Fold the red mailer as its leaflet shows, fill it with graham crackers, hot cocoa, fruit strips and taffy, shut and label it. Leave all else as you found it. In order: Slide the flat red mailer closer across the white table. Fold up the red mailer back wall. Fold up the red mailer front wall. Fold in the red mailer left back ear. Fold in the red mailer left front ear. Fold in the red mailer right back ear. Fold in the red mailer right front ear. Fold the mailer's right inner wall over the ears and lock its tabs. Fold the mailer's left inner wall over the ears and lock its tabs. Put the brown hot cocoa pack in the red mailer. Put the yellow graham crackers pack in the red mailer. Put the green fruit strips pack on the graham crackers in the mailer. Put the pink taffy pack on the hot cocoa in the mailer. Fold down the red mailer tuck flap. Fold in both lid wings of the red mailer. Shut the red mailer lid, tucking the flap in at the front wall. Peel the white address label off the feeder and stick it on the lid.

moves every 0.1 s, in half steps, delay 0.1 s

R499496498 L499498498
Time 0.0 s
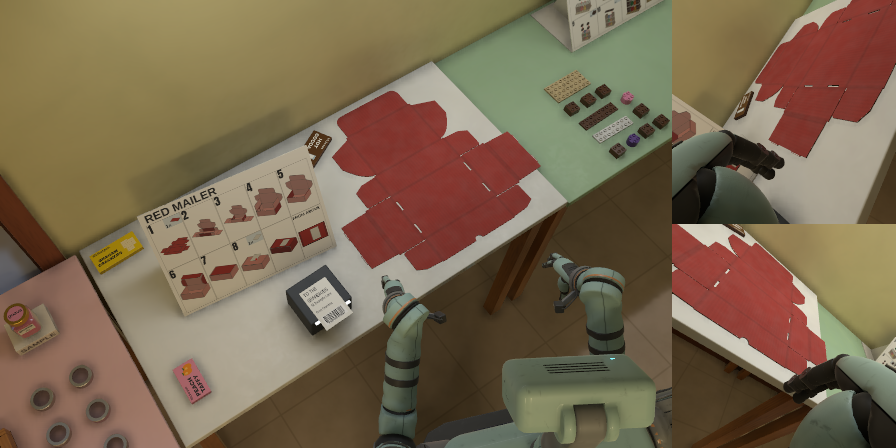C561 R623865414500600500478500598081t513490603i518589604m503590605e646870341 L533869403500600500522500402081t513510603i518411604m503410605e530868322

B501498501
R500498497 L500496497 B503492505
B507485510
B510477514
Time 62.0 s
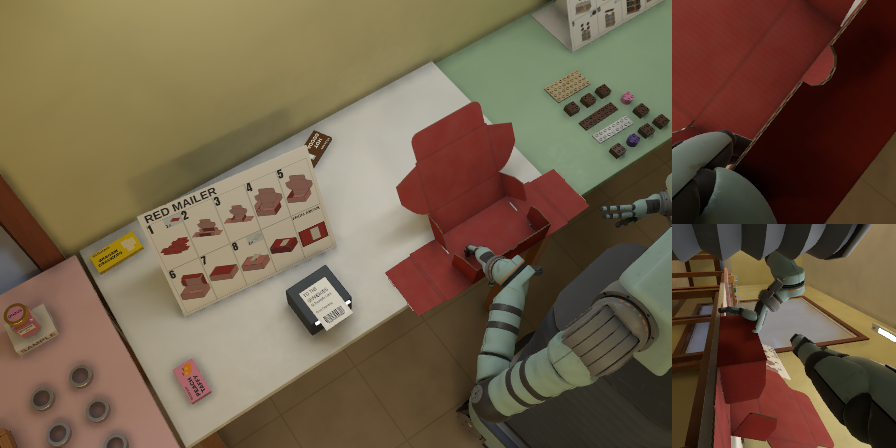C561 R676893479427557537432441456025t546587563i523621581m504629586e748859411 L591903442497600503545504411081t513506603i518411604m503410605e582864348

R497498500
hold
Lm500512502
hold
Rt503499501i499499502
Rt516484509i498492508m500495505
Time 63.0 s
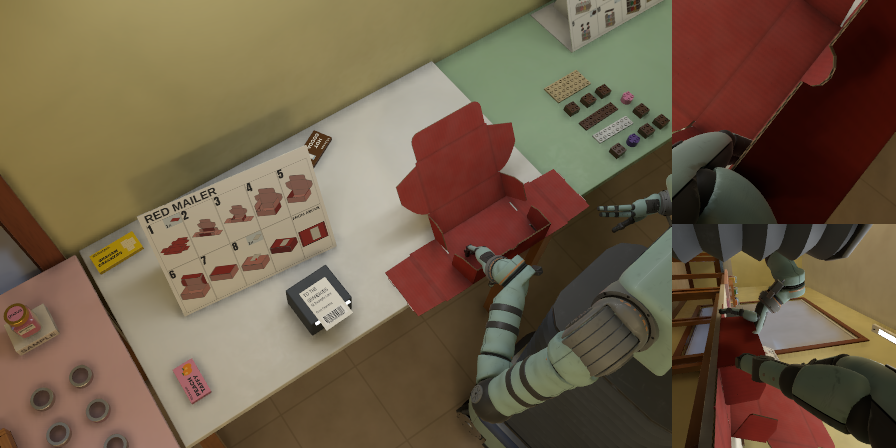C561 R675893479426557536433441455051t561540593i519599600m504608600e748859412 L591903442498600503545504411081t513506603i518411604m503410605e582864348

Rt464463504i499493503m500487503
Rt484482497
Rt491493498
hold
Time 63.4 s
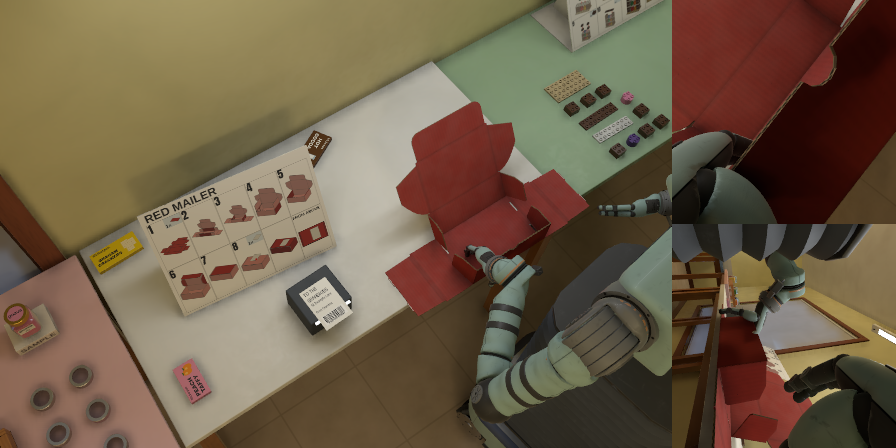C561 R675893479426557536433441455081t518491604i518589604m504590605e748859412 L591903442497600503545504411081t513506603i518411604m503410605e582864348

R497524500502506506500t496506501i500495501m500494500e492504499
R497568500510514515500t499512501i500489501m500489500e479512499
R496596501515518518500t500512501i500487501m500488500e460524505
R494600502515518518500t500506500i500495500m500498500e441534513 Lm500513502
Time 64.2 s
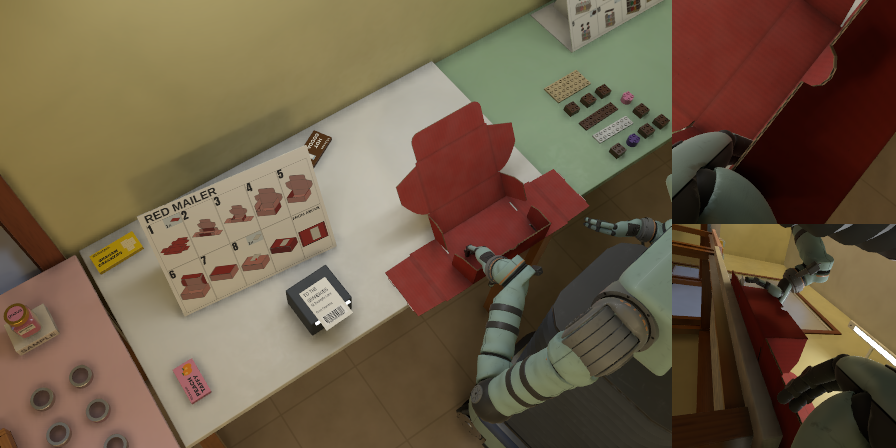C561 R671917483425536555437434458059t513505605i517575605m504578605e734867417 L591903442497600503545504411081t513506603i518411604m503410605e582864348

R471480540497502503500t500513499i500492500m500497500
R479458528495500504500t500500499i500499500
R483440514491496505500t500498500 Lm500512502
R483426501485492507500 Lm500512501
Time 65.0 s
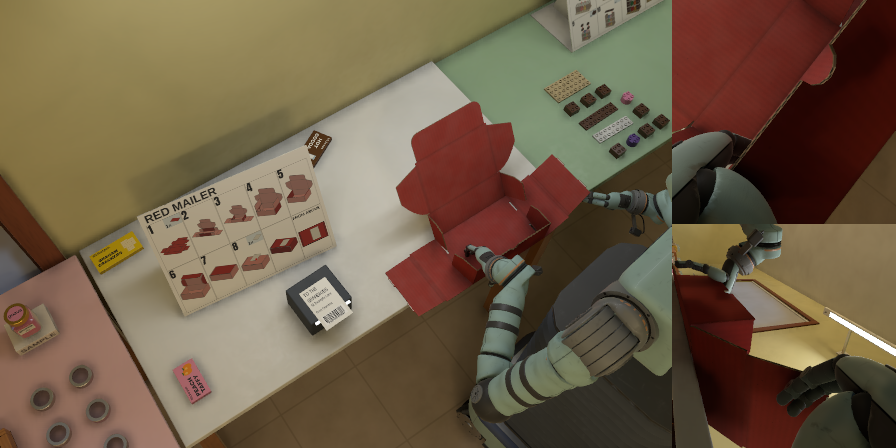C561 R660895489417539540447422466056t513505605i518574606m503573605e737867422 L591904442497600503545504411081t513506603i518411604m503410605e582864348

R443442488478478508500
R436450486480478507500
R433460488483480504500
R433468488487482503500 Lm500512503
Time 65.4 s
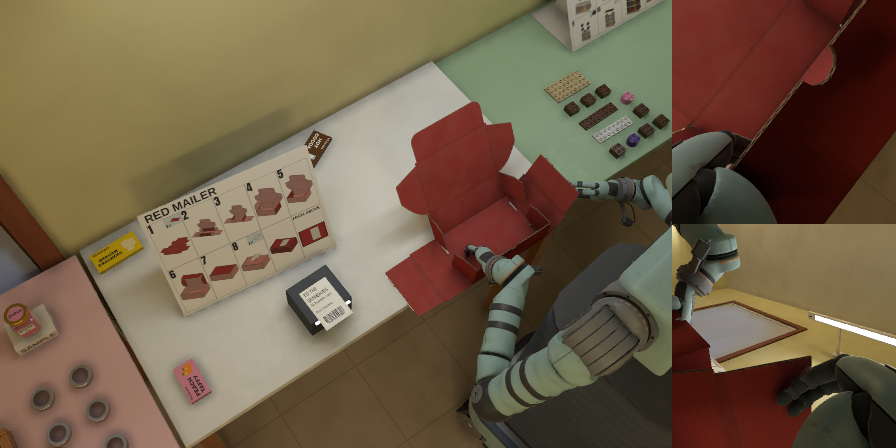C561 R647883486410540519456415472056t513505605i517573606m503574605e737867429 L591903442498600503545504411081t513506603i518411604m503410605e582864348

R434476490488484502500
R437484493490488501500
R441490495494490499500
R446494495497490497500
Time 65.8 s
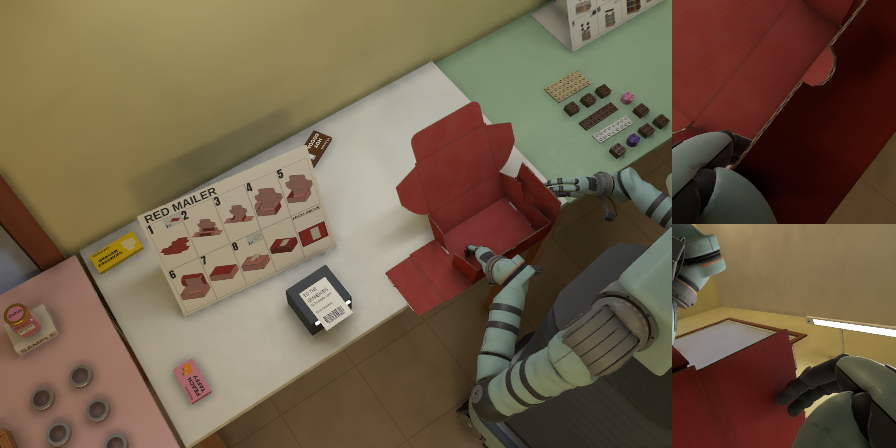C561 R633879484408539505461412474056t513505605i517573606m503574605e731870437 L591903442497600503545504411081t513506603i518411604m503410605e582864348

R451500497499492493500
R452504496503494487500
R458508496509494480500i501501499
R465510498514496473500e504490549
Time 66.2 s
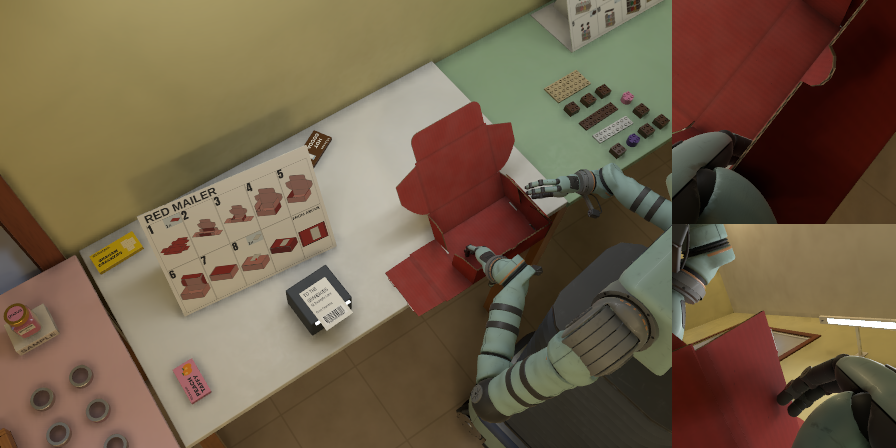C561 R623880483411546500456415471056t513505605i517574605m503574605e725871444 L591903442497600503545504411081t513506603i518411604m503410605e582864348

R472510497516498469500e511486551
R480510498520498468500
R482510500521500469500 Lm501512502
R483510498520500468500t501502500i500499501
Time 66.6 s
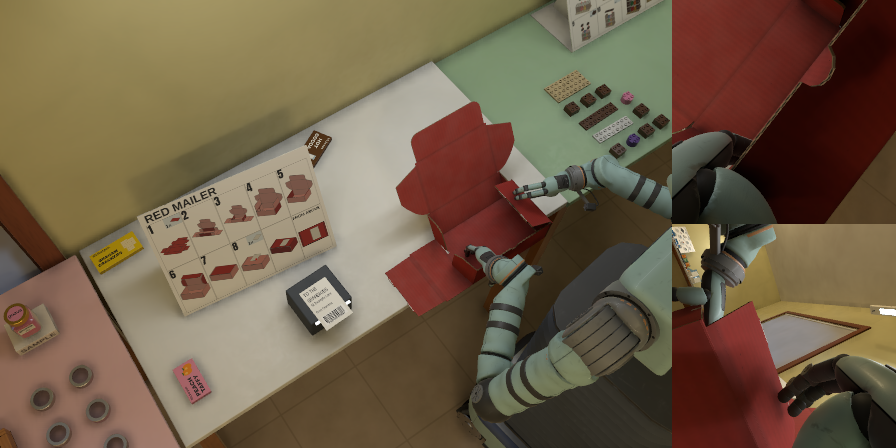C561 R618883483424564506439431460059t512504604i518576604m503574605e727868454 L591903442497600503545504411081t513506603i518411604m503410605e582864348

R486508499515500474500i500498501
R492504499508500488500t501503500i500497501
Ri501495501
Rt500503500i501494501
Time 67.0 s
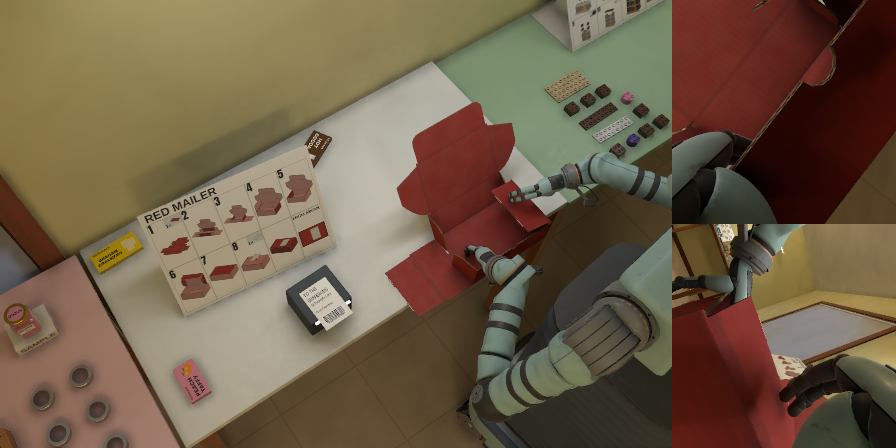C561 R617884483433573512431444454059t513504604i517577605m503574605e727865462 L591903442497600503545504411081t513506603i518411604m503410605e582864348

Ri501494501
Rt500504500i501493501
hold
Ri501492500
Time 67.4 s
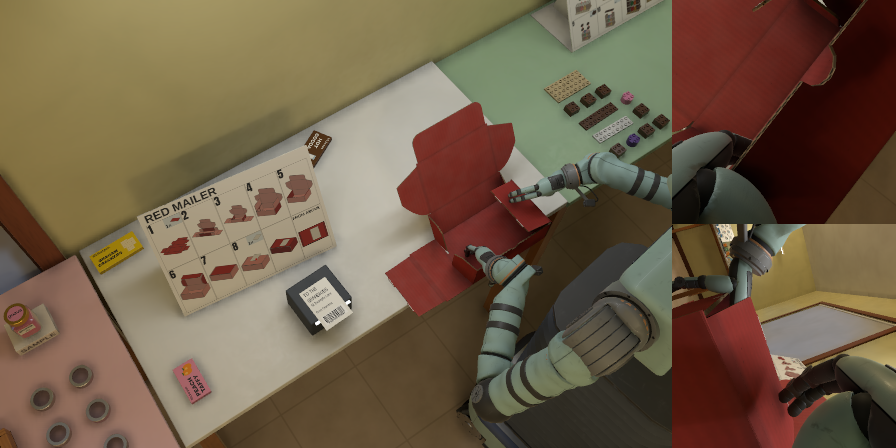C561 R617884483432573512431444454059t513504604i517576605m503574605e727865462 L591903442497600503545504411081t513506603i518411604m503410605e582864348

hold
Rt500505500i502491500
L501504494
L502492493
Ri501490501 L504476492m501511501
Rt499506501 L507460489t499503500m500504500
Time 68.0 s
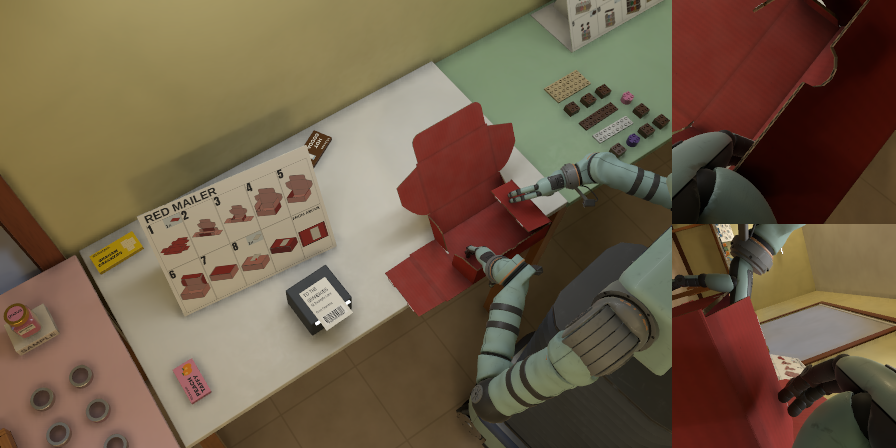C561 R617884483432573512431443455059t513504604i518576605m503574605e727865462 L591903441498600502545503411080t513506603i518411604m504417607e582864348

Ri501489500 L510448484t499504500m500492498e499500498
L515440477m499490498
Rt500503500i500495500 L512432480500502500500t500489502i500510502m499504499
Rt500507500i500496500m500498500 L505426491500504503500t500483502i500516502m500511500
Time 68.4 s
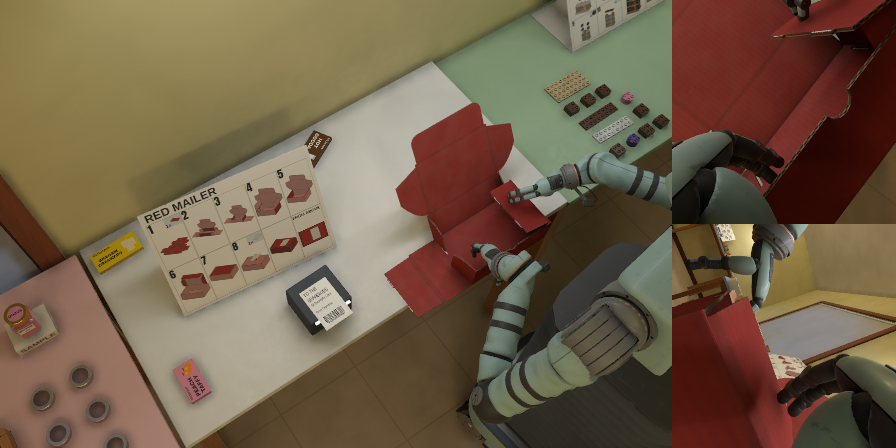C561 R616884483433573512431444455056t512505605i518574605m503574605e727865462 L593892438499600501545501411081t512510603i518411604m504415606e582865347

Rm500497500 L497434503501508510500t500485501i500515501m500512500
R500502500i500496500 L489454509503516516500t500490500i500511500m500512500
Rt501505499i500495500m500497499 L485472513504522520500t500491500i500510500m500512500
Rt501505499i500494500m500497499 L482484513506524523500t500488500i500511500m500512500
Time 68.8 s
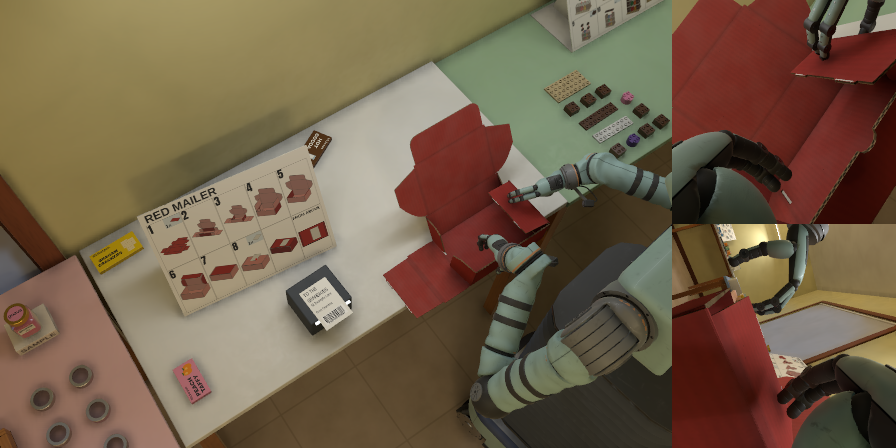C561 R616885483433573512431444455051t512509605i518574605m503571605e727865462 L593879438493600502538505408053t513493605i518428606m504428605e581864350

Ri500495500 L482488513508526525500t500498500i500501500m500501500e452468498
Rt500503500m500498500 L482488513506526526500t501487498i499508499m500504499e452466498
Rt500502500 L480488514505526525500t500498500i500505500m500503500
Rt500501500 L480488514506526523500t500497499i500503499m500502499
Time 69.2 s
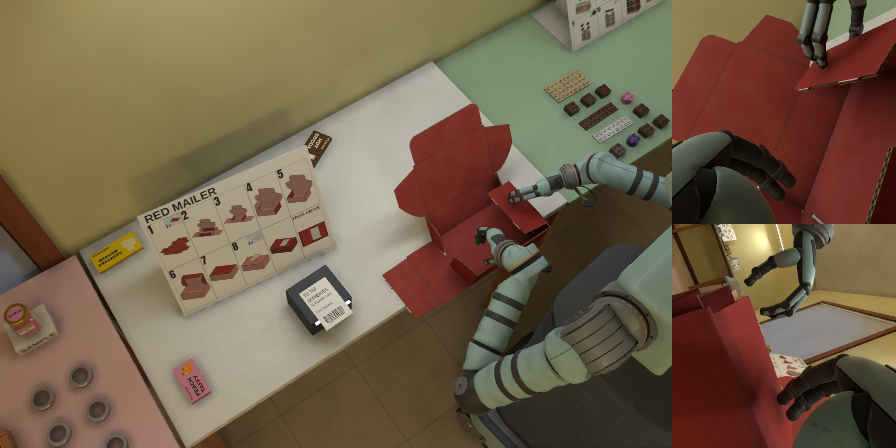C561 R616885483433573512431444454047t513512604i517573605m503568604e727865462 L588877441475596510518514403035t513484605i518436606m504436605e571858351

L482488513506526523500t501486496i500510497m500507498
Rt501500500 L483488511508526525500t500497500i500503500m500501500
L482490510508526525500t501490498i500507499m500503500
Ri500497500 L484492508505526525500t499508501i500495501m500498501
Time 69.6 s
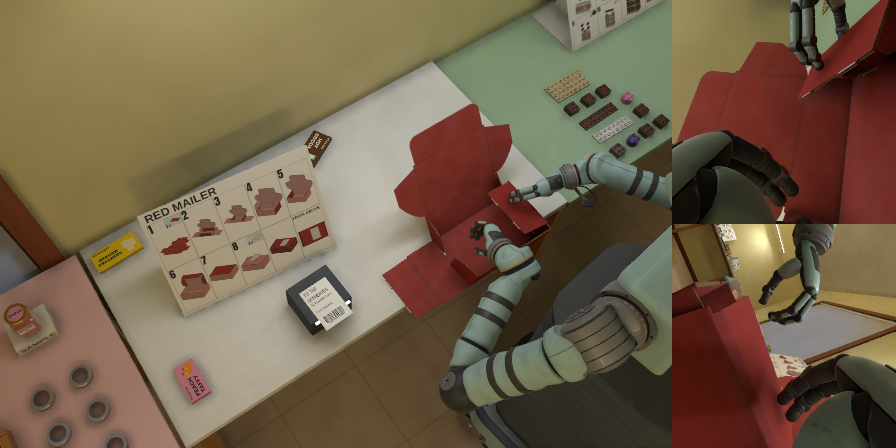C561 R616885483433573512431444454046t513512604i517573605m503567605e727865462 L583874445460590521495520402017t513473603i518445604m504442604e563851350

L487492506505526525500t499507501i500495501
L488494502506526523500
L492496499508526525500
Rt500499500 L492496499508524525500
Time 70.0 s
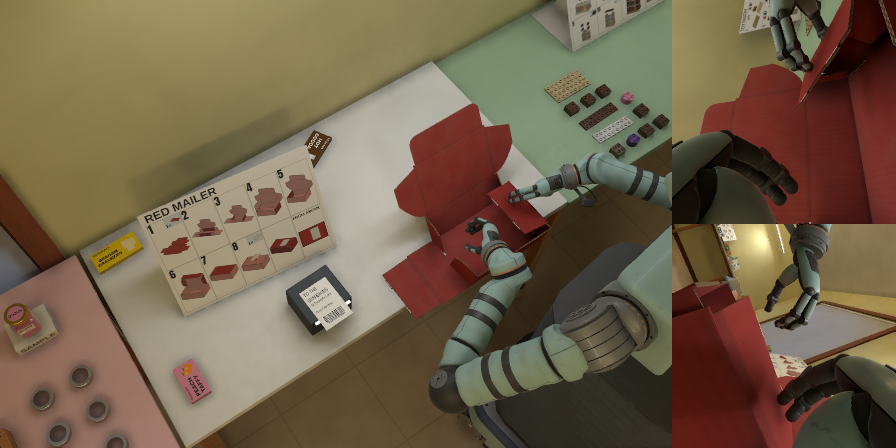C561 R616885483433573512431444454047t513511604i517573605m503567605e727865462 L580873447450580533472521406026t512480604i518441605m504441605e557844347

L490496498505524525500
L490496498505526525500
Rt500495500i501500500m500506500 L490496501506526523500
L490498501506526523500e482468491
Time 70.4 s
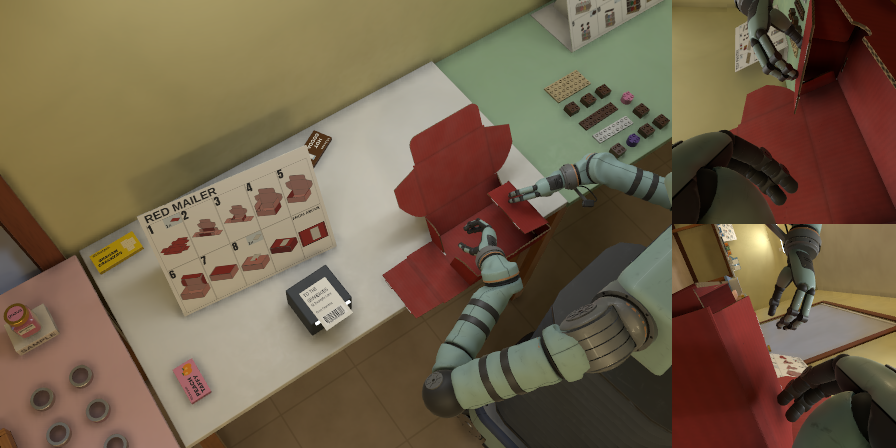C561 R616885483433573512431444454047t513510604i517573605m503567605e727865462 L577872447443568547451518415028t512481604i518441605m504440605e554838344

Rt500498500i501498500m500503500 L490498498506526526500e482468491
Rt500498500i500499500m500502500 L490496498506526526500
Rt500498500 L489496499506526523500
L490500501506524523500
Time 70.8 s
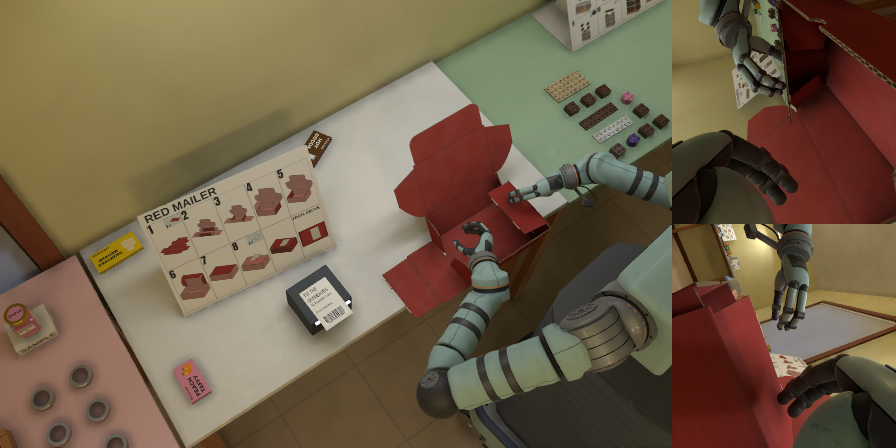C561 R616885483433573512431444455054t513507604i517574605m503572605e727866462 L575871448442554562432511427028t512481604i518441605m504440605e550832342

Ri501499501 L492510499505522522500
Rm500500501 L492528499504518517500
L494534499502512512500
hold
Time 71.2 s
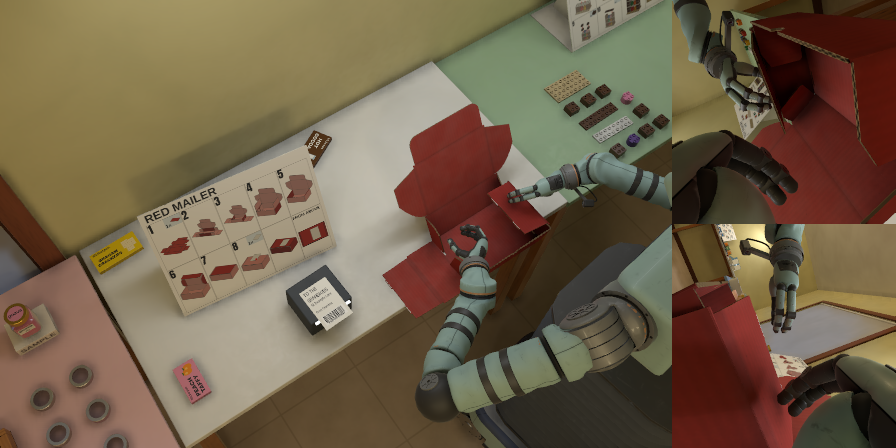C561 R616885483433573512431444455056t513505604i517574606m503574605e727866462 L573874448446542573420502440028t512481604i518440605m504440605e550830340

L502502499
hold
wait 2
Ri501498499
L503496497
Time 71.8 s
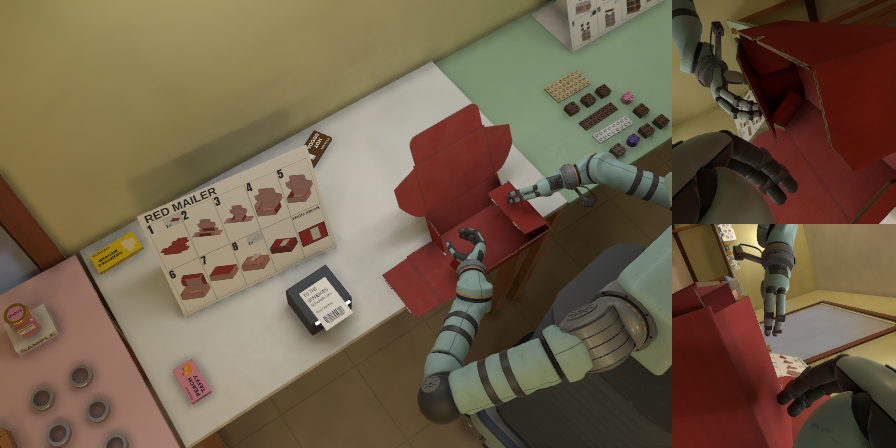C561 R616885483433573512431444455056t513505604i518574606m503573606e727866462 L573877448447541574419500442028t512481604i518440605m504440605e551832340

hold
hold
hold
L490518506
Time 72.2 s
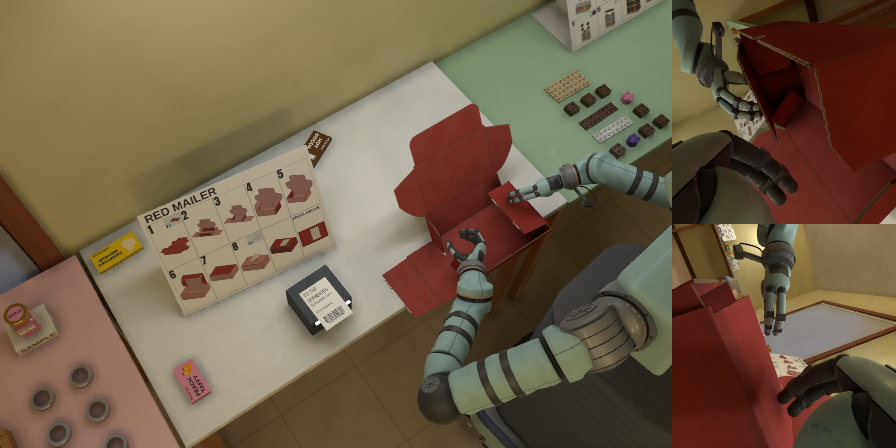C561 R616885483433573512431444455056t513505604i518574605m503573606e727866462 L573877448447541574419500442028t512481604i518441605m504440605e551832340

Ri501498501 L479538512500498500500
L482546510
L490544506
Ri500497500 L495536504
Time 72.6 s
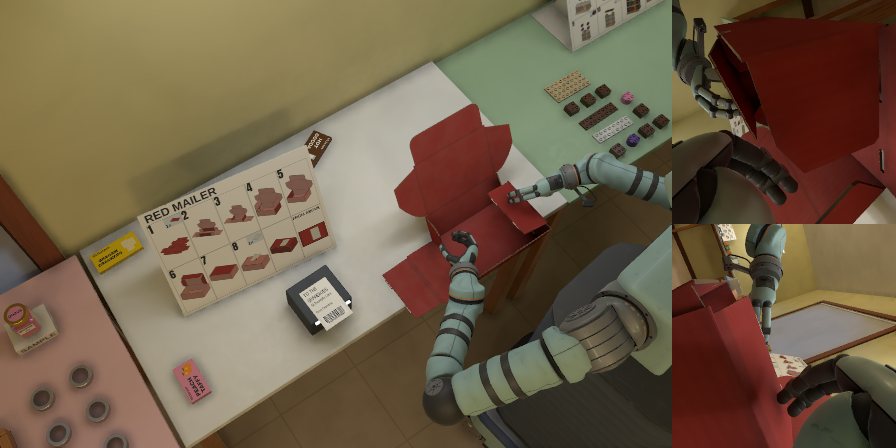C561 R616885483433573512431444455056t513505604i518574605m503573606e727866462 L569885450446541574419500441028t512481604i518441605m504440605e554837340

L497530503t501497500i500503500m500502500
L495520507t501495500i500505500m500504500
L493512511i500505500m500505500
L496504508t500496500i500505500m500505500
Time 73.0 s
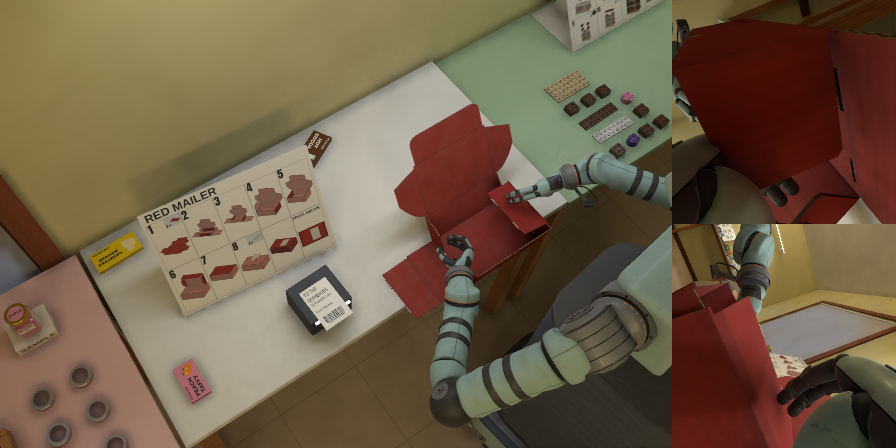C561 R616885483433573512431444455056t513505604i518574605m503573606e727866462 L568891452446541574419500441021t513478604i518444605m504443605e558843341

L498502501t500497500i500505500m500505500
Lt500497500i500505500m500505500
Lt500497500i500506500m500505500
Lt500496500i500506500m500505500
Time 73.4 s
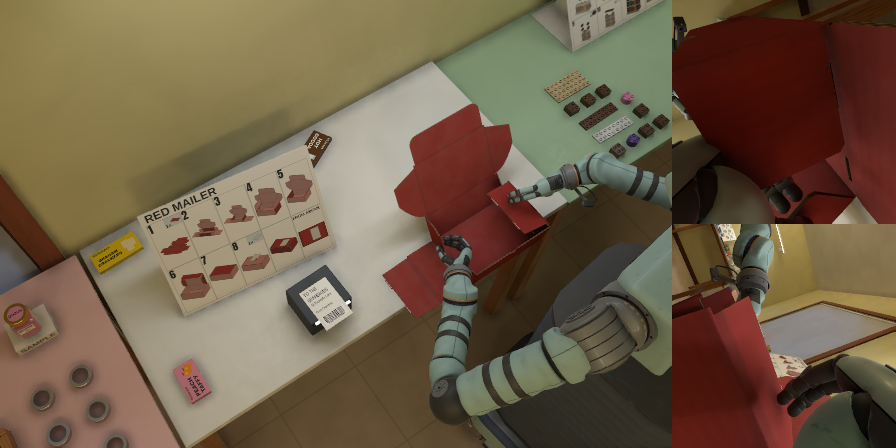C561 R616885483433573512431444455056t513505604i518573605m503573606e727866462 L567892453446542573419500441012t513474604i518450606m504449605e558843342

L503498500500500500500t500496500i500506500m500505500
L504504499492500494500t500496500i500506499m500505500
L503508497481500487500t500496500m500505500
L503510495476498484500t500499500i500501500m500502500
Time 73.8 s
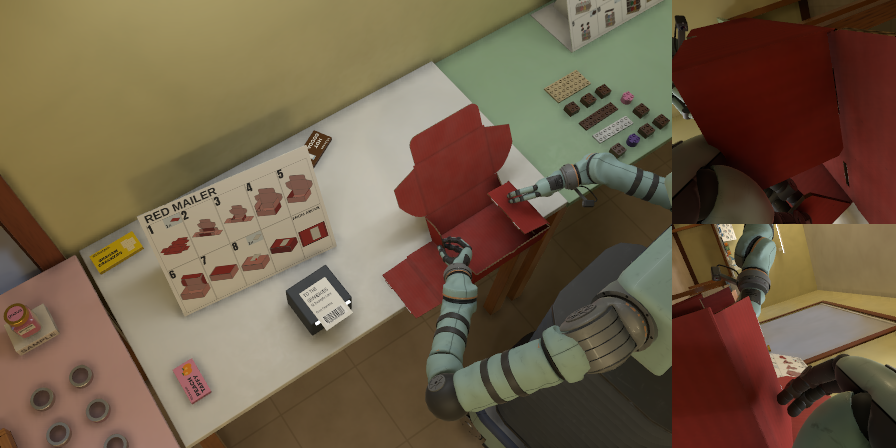C561 R616885483433573512431444455056t513505604i518573605m503573606e727866462 L568893452448548571419500441002t513470605i518456606m504455605e556841344

Ri501498501 L503512495473498481500t501488496i499508497m500503498
L505512493472500479500t503475488i498516492m500506495
L504512492472500479500t505468482i498521488m501510494
L505512491472498479500m501509495
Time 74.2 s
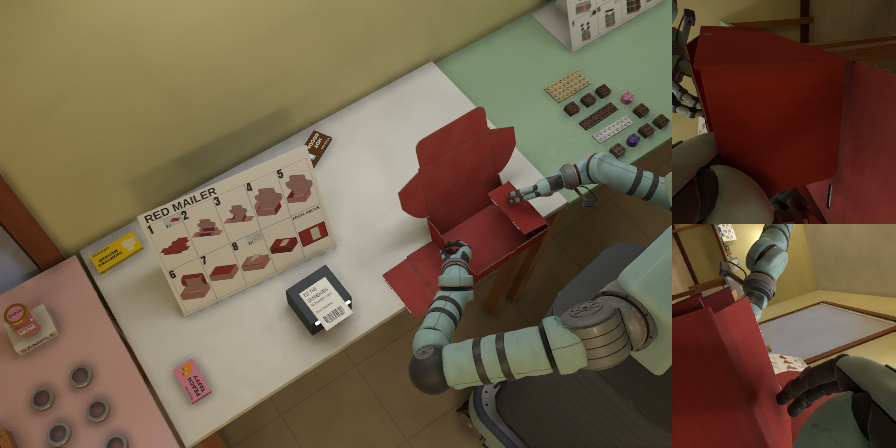C561 R616885483433573512431444455056t513505604i518573606m503573606e727866462 L569897451456568559420500440000t512468604i518458605m503457604e547829353

Ri500498500 L505510491473498481500i498521488
L503506495481500487500t506470483m498510495
Ri500498499 L500500497
hold
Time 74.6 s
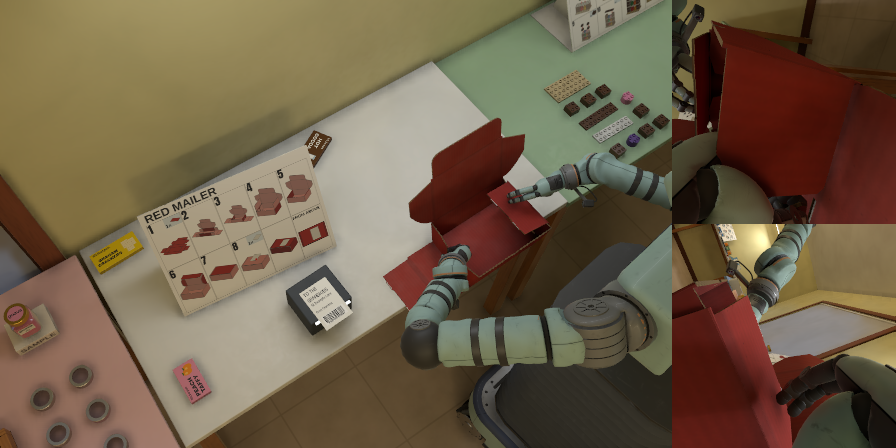C561 R616885483433573512431444454056t513505604i518574606m503573606e727866462 L570899449464580548420500440000t512467604i517459605m505457604e543819362

hold
hold
L503498497497498497500
L503500495495496497500
L505500493495498497500
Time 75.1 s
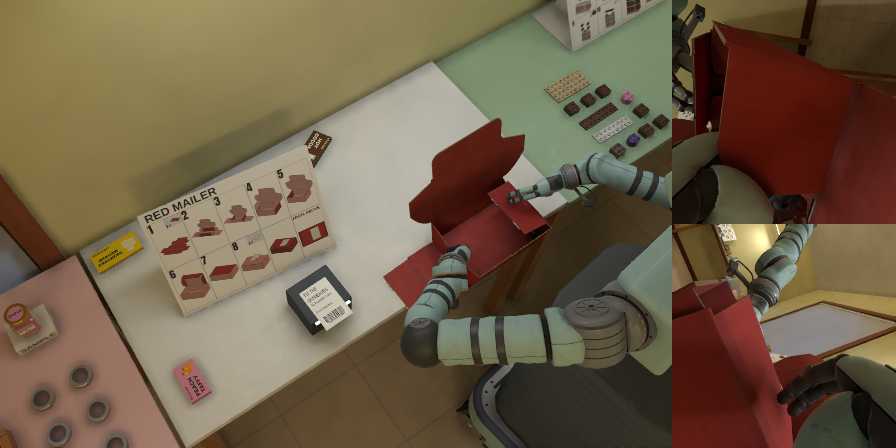C561 R616885483433573512431444455056t513505604i518574605m503573606e727866462 L570899449465581547420500439000t512467604i517459605m505457604e543818363

L505500493495498497500
Ri500497501 Lt507469482i498521488
hold
L500498497499500498500
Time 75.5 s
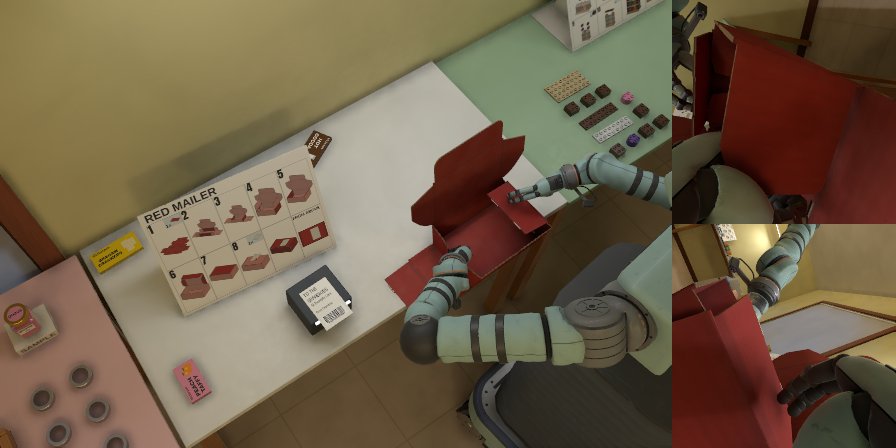C561 R616885483433573512431444454056t513505604i518574605m503573606e727866462 L570900448466583544421500438000t512467604i517459605m505457604e542817364

hold
hold
L503498497500498500500
L505498496500496500500
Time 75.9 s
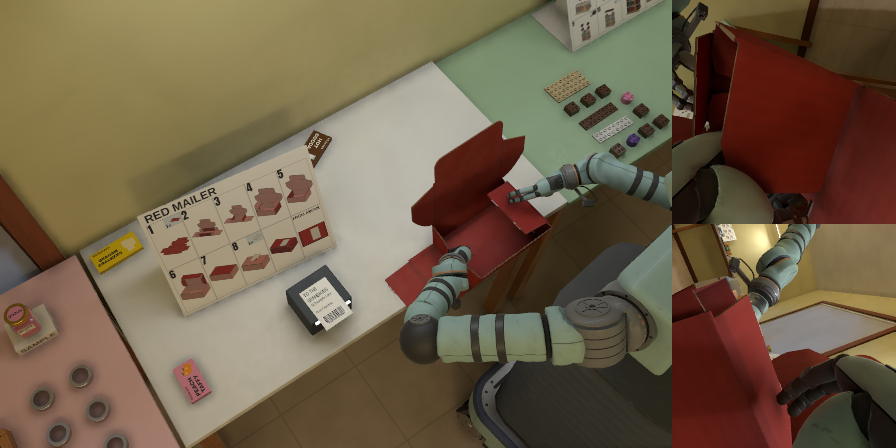C561 R616885483433573512431444454056t513505604i518573606m503573606e727866462 L570900448466583544421500438000t512467604i518459605m505457604e542817364

L505498493t508469482m499509496
L505500493499496498500
Ri500498499
L500498497
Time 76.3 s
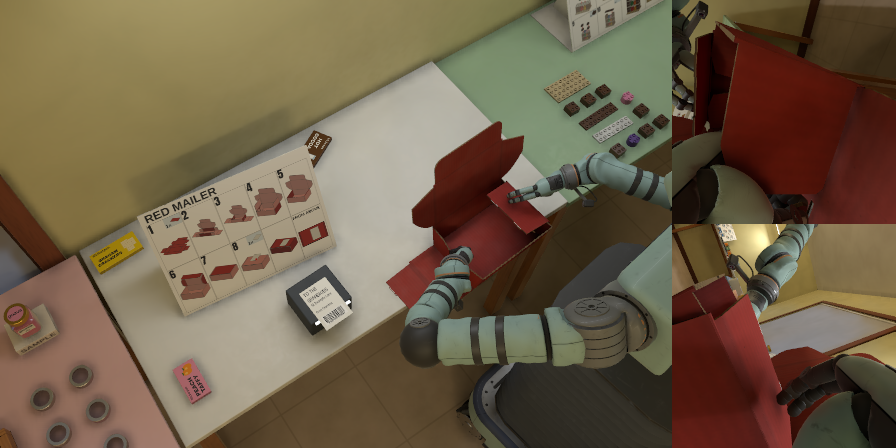C561 R616885483433573512431444454056t513505604i518573606m503573606e727866462 L571900447465583543423500436000t512467604i518459605m504457604e543818362

hold
hold
L500504500
L500508500
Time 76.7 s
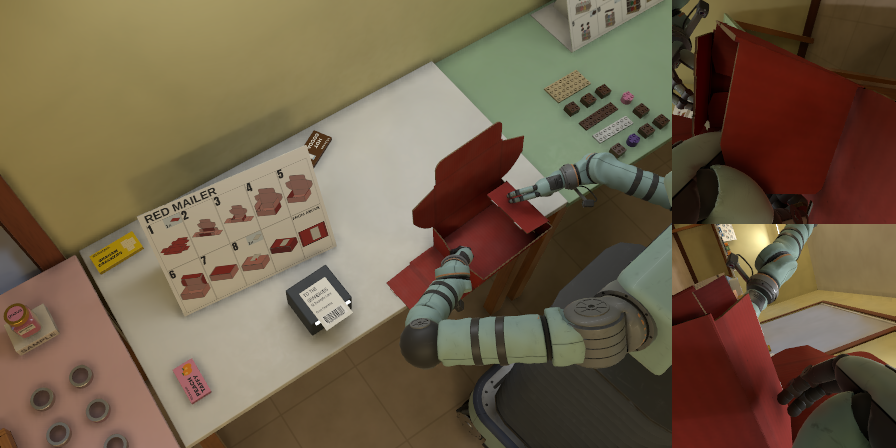C561 R616885483433573512431444455056t513505604i518574605m503573606e727866462 L571900447465584543423500436000t512467604i518459605m504456604e543818362

Ri500498501 L498510501
L497512503
hold
Ri501498500
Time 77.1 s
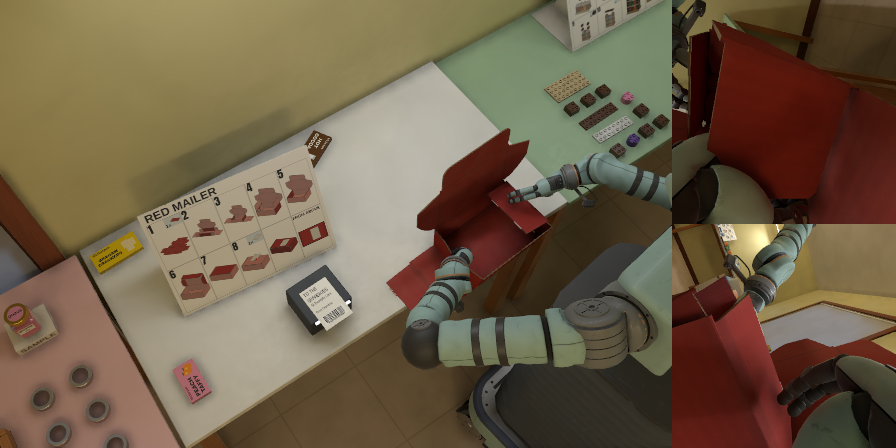C561 R616885483433573512431444454056t513505604i517573605m503573606e727866462 L571901447465584542423501436000t513467604i518459605m504456604e543819363

hold
hold
R491508495508494488500
R481518493516488476500
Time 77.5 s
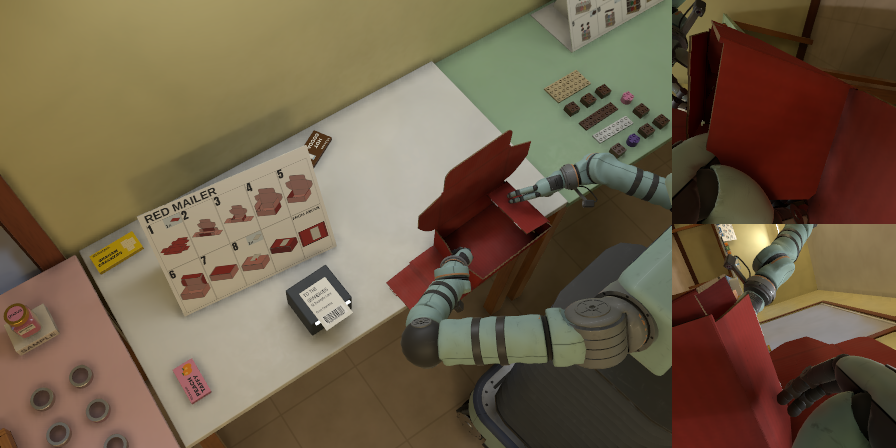C561 R616885483433573512431444455056t513505604i518573605m503573606e727866462 L571902447466584542423500436000t513467604i518459605m504456604e543819363

R483524496521490472500
R492526499523494471500t500504500i500498500m500497500
R498524501521498472500t500506500i500499500m500495500
R501520502518500475500m500495499
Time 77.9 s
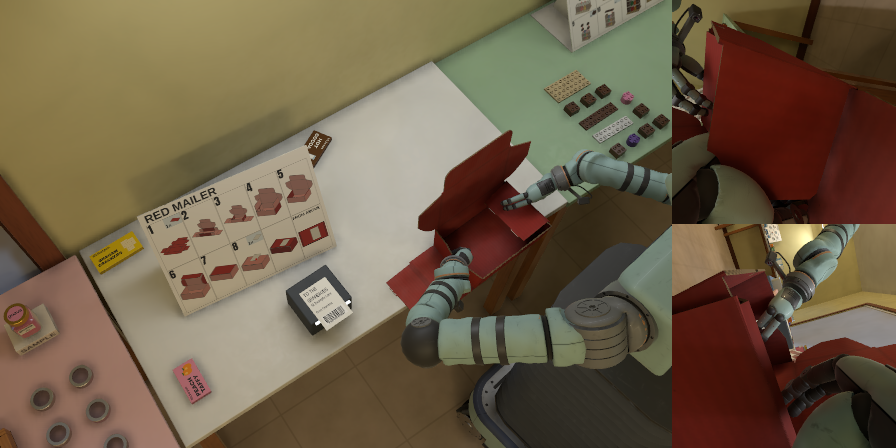C561 R614890482447583519425465443055t513506604i518573605m503573606e722864469 L571902447466584542423500436000t513467604i518459605m504456604e543819363

R500514500515500480500t500505500m500495499
R500510500512500483500t500504500m500495500
R500508500511500485500t500504500m501500500
R500506500510500487500t500505500i500495500m501499500
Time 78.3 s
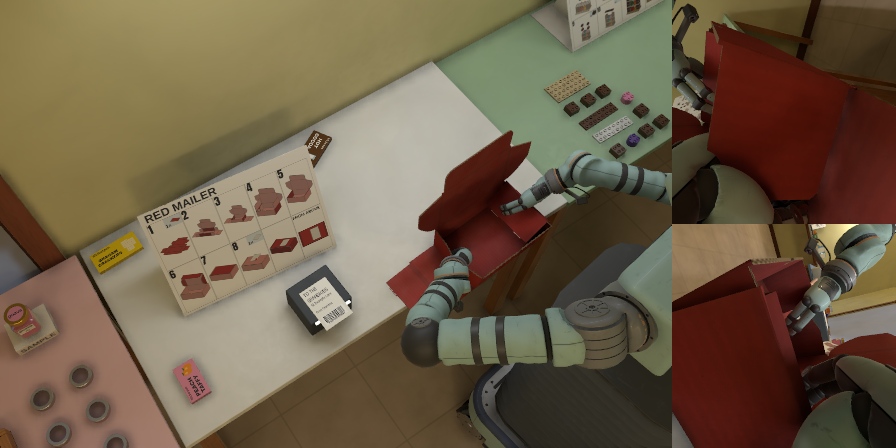C561 R614894483460587529421484440046t513512604i517573605m503568605e719863471 L571902447466584542423501436000t513467604i518459605m504456604e543819363

R500506500507500489500t500505500i500494500m501498500
R501504502506500492500t500505500i500494500m500496500e489504493
R504504502505500493500
R504504502503500495500
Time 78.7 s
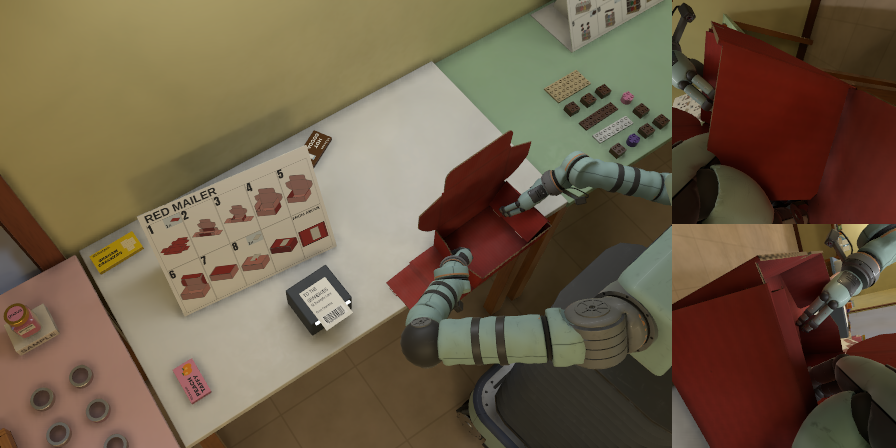C561 R614896483467588534421494440041t512515605i517570605m504567605e717864471 L571902447466584542423501436000t513467604i518459605m504456604e543819363

R504504502503500495500t501503499
R505506503503500495500
R504506505
R505506506t501501500m500497499
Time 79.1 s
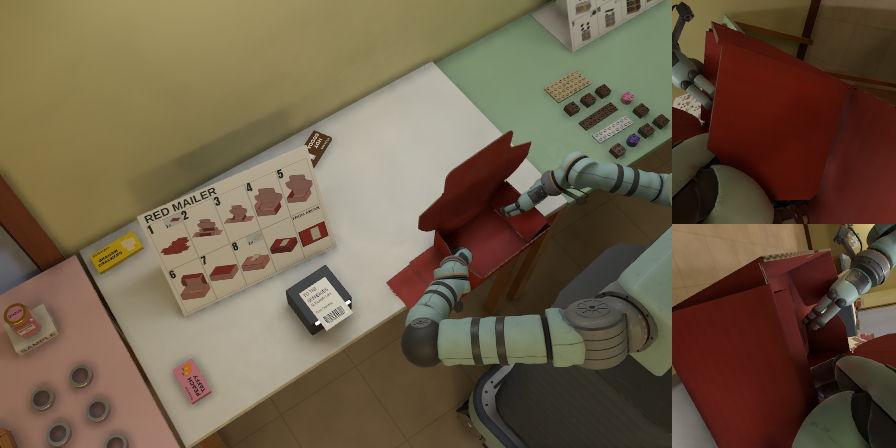C561 R615896484470588537420498440039t513517604i517570605m503567605e716864471 L571902447466584542423501436000t513467604i518459605m504456604e543819363

R506508508
R506508508500500500500t500501500m500498500
R506508510498500501500
R506508510495502504500
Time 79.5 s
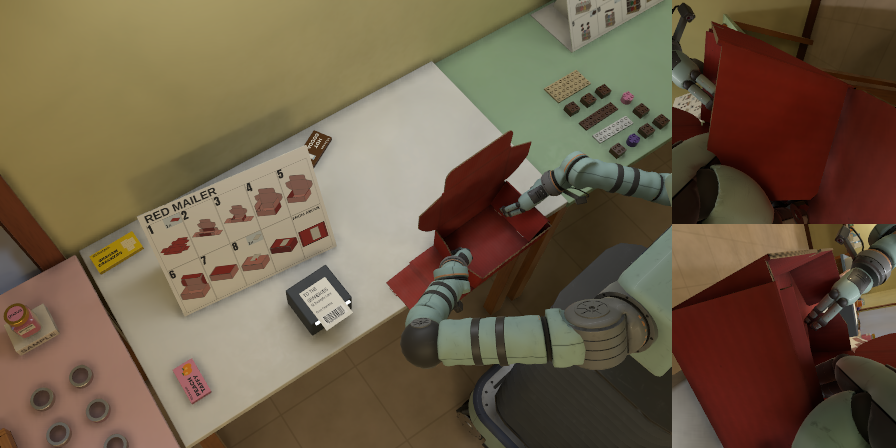C561 R615896484470588536421498439039t513518604i517571605m503567605e717864471 L571902447466584542423501436000t513467604i518459605m504456604e543819363

R508508509492502509500m501497500
R508504506490500513500 Lt508469482
R508502506487500516500
R508502506486500517500
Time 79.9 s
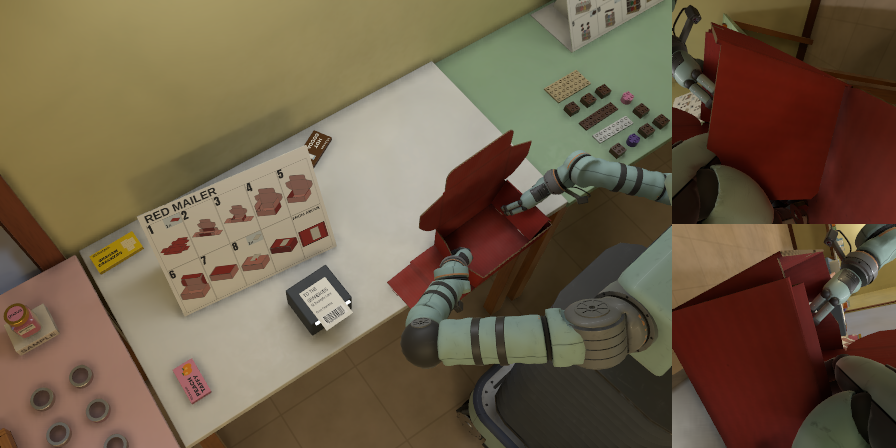C561 R616897485464588532421489440039t513518604i517571605m503568605e719863471 L571902447466584542423501436000t513467604i518459605m504456605e543819363

R507500505492500512500
Rt500502500i500495500
R503498503t500503500i500494500m500495499
Rt500504499i500493500
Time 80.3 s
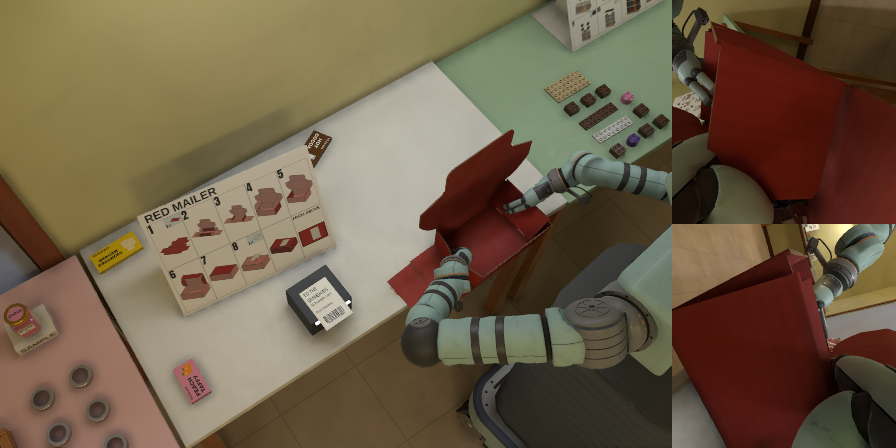C561 R617898485457586526422479441039t513518604i518571605m504569606e722863471 L571902447466584542423500436000t513467604i518459605m504455605e543819363

R502498499t500506499i500490500m500492499 L502498499500500500500
Rt500507499i500489499m500492499
Rt501508499i500489499m500492499
Rt501510498i500490499m500493499
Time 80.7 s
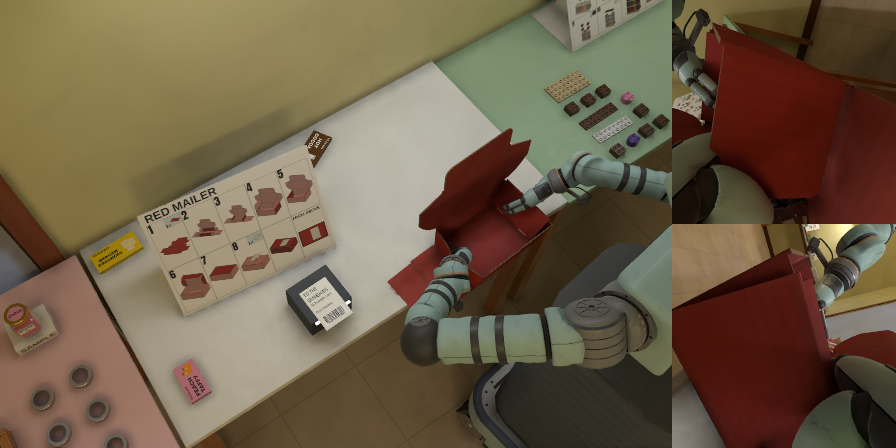C561 R616898485457586526422479441034t513521604i518568605m504566605e722863470 L571901447466584542423501437000t513467604i518459605m504455605e543818363

Rt501511498i500489499m500493499
Rt501512497 L500500500
R505498503495500507500i499489498m500492498 L500502500
R508498506490500513500t502513496i499488498 L500504500501498502500
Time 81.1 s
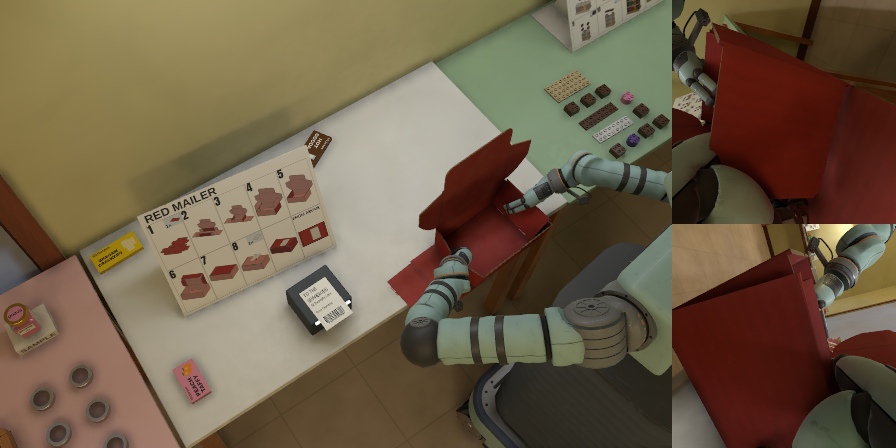C561 R617898485457586526422479441032t513522604i518567605m504565606e722863470 L571901447466584542423501437000t513467604i518459605m504455605e543818363

R508496506492500512500t502516495i499485497m500489497 L498506501
hold
Rt502516495i500484497m500488497
hold
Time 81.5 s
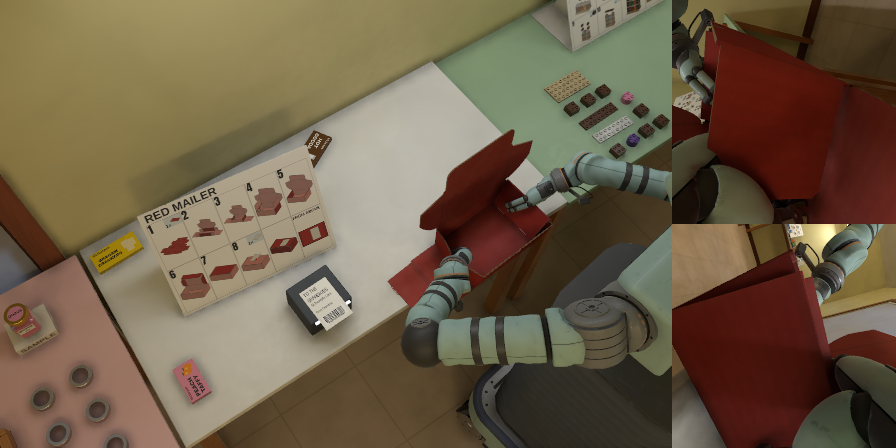C561 R617898486451585522424471442029t513524603i517566605m503565606e724862470 L571902447466584542423501436000t513467604i518459605m504455605e543819363

Rt503518494i500484497
hold
R500498500500500500500t503520493i499483497m500488497 L500498500500500500500
hold
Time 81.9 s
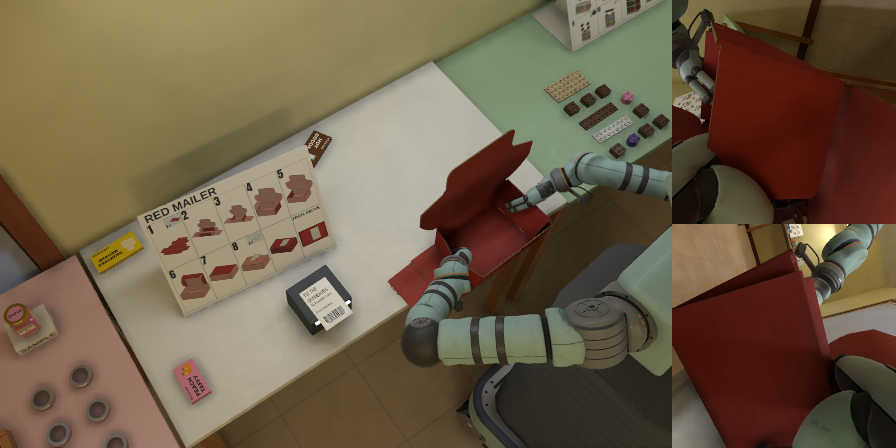C561 R617898486451585522424471442028t513524603i518565605m503564606e724862470 L571902447466584542423501436000t513467604i518459605m504455605e543819363

Rt503522492i499482496
R503498500t503523491m500488496
Rt504524490i499481495
R500498500500500500500 L502498499500500500500
Rt504525490i499480495m501487496
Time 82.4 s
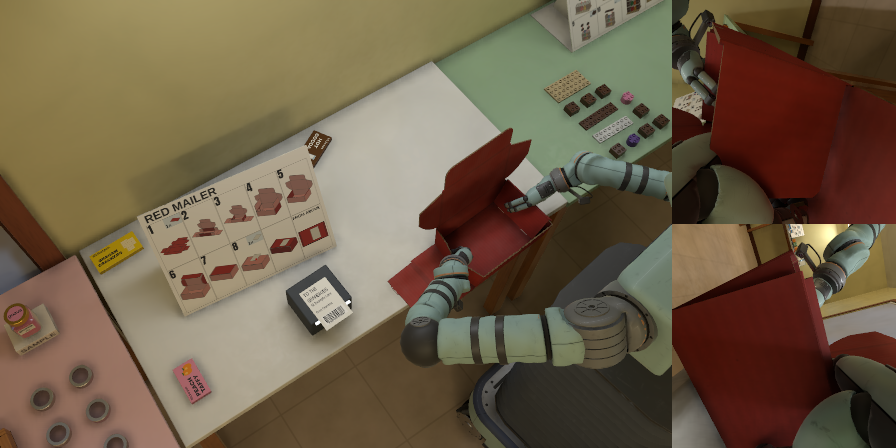C561 R617898486452585522424472442027t513524603i518564605m503563606e724862470 L571901447466584542423501437000t513467604i518459605m504455605e543819363

Rt504526489
Rt504527488i500479494m501486496
R502498499500500500500 L502498499
Lt509469482
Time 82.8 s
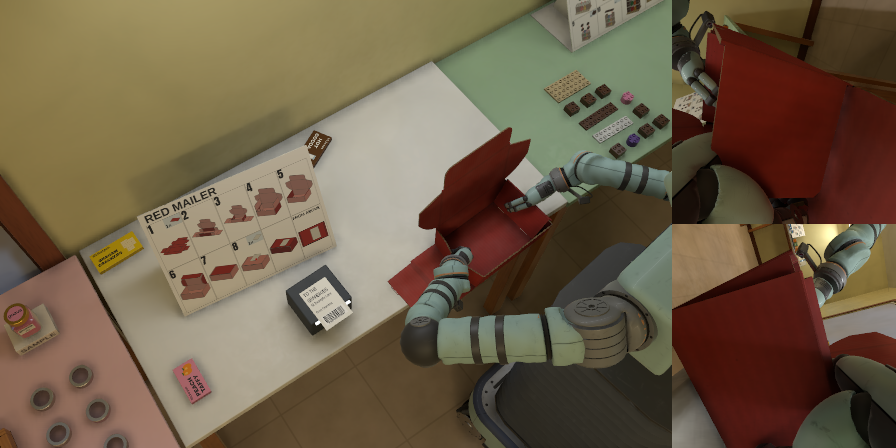C561 R617898486452585522424472441026t513524603i518564605m504563606e724862471 L571901447467584542423501437000t513467604i518459605m504455605e543818363

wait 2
Rt503520493i499485497m500490497 Lt507477489i498515492m500507496
Rt501506498i500496499m500497499 Lt502493498i499505498m500502499
Rt500499500i500501500m500501500 Lt500501500i500499500m500499500
Rt500499500i500501500m500501500 Lt500501500i500499500m500499500
